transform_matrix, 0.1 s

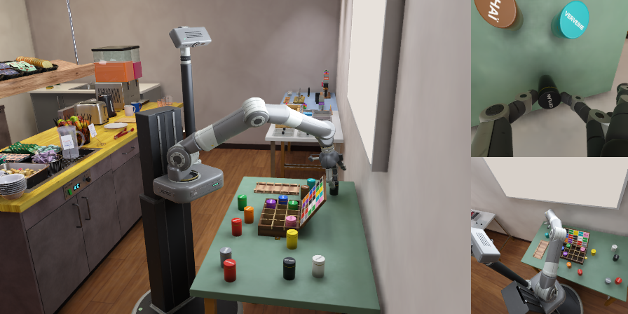R 513 575 87, 12 22 -97, -30 94 18, 39, tips 0 -33 176, 30 122 159, 0 29 178, -30 120 161. Base. Camera 1391 -1097 864, -64 70 -33, 74 67 -3
matrix: -0.947 -0.300 0.115 0.513 -0.271 0.937 0.219 0.575 -0.174 0.176 -0.969 0.087; gripper: 0.039; thumb: 0.000 -0.033 0.176; index: 0.030 0.122 0.159; middle: 0.000 0.029 0.178; ring: -0.030 0.120 0.161
base: 0.000 0.000 0.000

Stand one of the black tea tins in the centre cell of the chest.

matrix: -0.901 -0.426 0.085 0.498 -0.398 0.888 0.232 0.543 -0.174 0.176 -0.969 0.131; gripper: 0.023; thumb: 0.000 -0.024 0.173; index: 0.030 0.114 0.165; middle: 0.000 0.016 0.173; ring: -0.030 0.111 0.168
